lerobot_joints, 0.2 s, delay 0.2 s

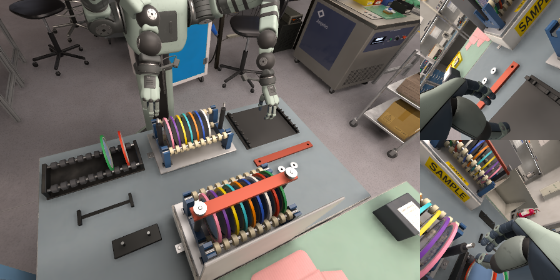R joints 153 1 33 117 43 -6 21, 500 -135 216, 1 -10 -99, 96 -27 3, 12, tips 12 27 105, 20 52 105, 5 52 105, -8 34 55. L joints 132 47 31 106 35 10 -38, 552 298 117, 0 -1 -100, -100 0 0, 41, tips 12 -13 104, 20 -66 105, 5 -66 105, -8 -34 55. Torso joints 767. Base. Camera 1041 -228 734, -55 32 -77, 41 91 9
{"right_j1.pos": 153.0, "right_j2.pos": 1.3, "right_j3.pos": 32.5, "right_j4.pos": 117.1, "right_j5.pos": 43.2, "right_j6.pos": -5.6, "right_j7.pos": 21.2, "right_grip.pos": 15, "right_thumb_x.pos": 12.4, "right_thumb_y.pos": 27.1, "right_thumb_z.pos": 104.9, "right_index_x.pos": 19.6, "right_index_y.pos": 51.9, "right_index_z.pos": 105.3, "right_middle_x.pos": 4.8, "right_middle_y.pos": 51.6, "right_middle_z.pos": 105.4, "right_ring_x.pos": -8.0, "right_ring_y.pos": 33.7, "right_ring_z.pos": 54.9, "left_j1.pos": 131.8, "left_j2.pos": 47.0, "left_j3.pos": 31.0, "left_j4.pos": 105.7, "left_j5.pos": 34.8, "left_j6.pos": 9.8, "left_j7.pos": -37.9, "left_grip.pos": 51, "left_thumb_x.pos": 12.5, "left_thumb_y.pos": -12.5, "left_thumb_z.pos": 104.3, "left_index_x.pos": 19.9, "left_index_y.pos": -66.2, "left_index_z.pos": 104.9, "left_middle_x.pos": 5.4, "left_middle_y.pos": -66.3, "left_middle_z.pos": 105.1, "left_ring_x.pos": -8.1, "left_ring_y.pos": -34.0, "left_ring_z.pos": 55.2, "t1.pos": 766.6, "forward.pos": 0.0, "left.pos": 0.0, "turn_left.pos": 0.0}

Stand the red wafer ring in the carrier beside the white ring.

{"right_j1.pos": 147.4, "right_j2.pos": -2.2, "right_j3.pos": 28.7, "right_j4.pos": 110.0, "right_j5.pos": 54.5, "right_j6.pos": -17.2, "right_j7.pos": 44.2, "right_grip.pos": 16, "right_thumb_x.pos": 12.5, "right_thumb_y.pos": 26.4, "right_thumb_z.pos": 104.9, "right_index_x.pos": 19.6, "right_index_y.pos": 52.0, "right_index_z.pos": 105.3, "right_middle_x.pos": 4.8, "right_middle_y.pos": 51.4, "right_middle_z.pos": 105.4, "right_ring_x.pos": -8.0, "right_ring_y.pos": 33.7, "right_ring_z.pos": 55.0, "left_j1.pos": 131.8, "left_j2.pos": 47.1, "left_j3.pos": 31.0, "left_j4.pos": 105.7, "left_j5.pos": 34.8, "left_j6.pos": 9.8, "left_j7.pos": -37.9, "left_grip.pos": 52, "left_thumb_x.pos": 12.4, "left_thumb_y.pos": -12.6, "left_thumb_z.pos": 104.3, "left_index_x.pos": 20.0, "left_index_y.pos": -66.3, "left_index_z.pos": 104.9, "left_middle_x.pos": 5.3, "left_middle_y.pos": -65.5, "left_middle_z.pos": 105.0, "left_ring_x.pos": -8.1, "left_ring_y.pos": -34.0, "left_ring_z.pos": 55.3, "t1.pos": 766.6, "forward.pos": 0.1, "left.pos": 0.0, "turn_left.pos": 0.0}
